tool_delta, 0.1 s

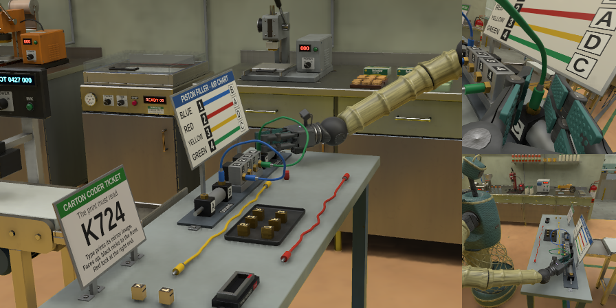R 77 533 2019, -92 0 -40, -40 0 92, 28. Camera 617, -1 27 96, 100 3 0

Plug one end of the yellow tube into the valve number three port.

R503498480503497500500
